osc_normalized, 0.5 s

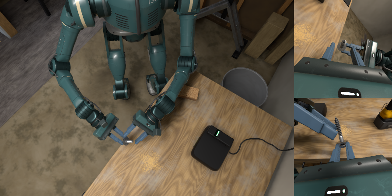R 564 -141 85, 60 62 -51, 77 -62 15, 18. L 569 -100 121, 38 -72 -58, -53 -68 50, 50. Camera 739 -71 954, -38 7 -92, 17 99 1

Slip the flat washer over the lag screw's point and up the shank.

[0.091, 0.027, 0.038, -0.235, -0.104, 0.111, 1.00, -0.341, 0.420, 0.314, 0.000, 0.000, 0.000, 0.09]
